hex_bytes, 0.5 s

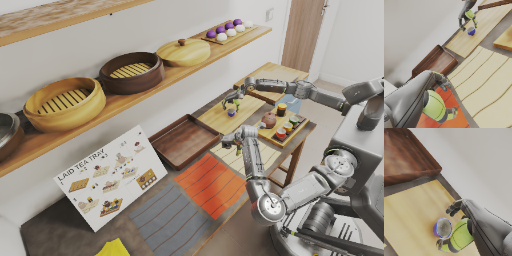R 160 875 1148, -1 100 -1, -89 -1 46, 67, tips 15 6 124, 23 88 125, 6 88 125, -10 41 66, -22 39 60. L 116 817 741, 1 100 -1, 53 -1 -85, 47, tips 15 -16 124, 24 -78 125, 6 -78 125, -10 -40 66, -21 -39 59. Base. Camera 939, -7 66 75, 99 11 0

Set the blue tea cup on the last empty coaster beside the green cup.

7FE8068F68008008004FF800800800800800800800800800800800800800800800800800800800800800830800800800800800800800800800800800800800800800800800800
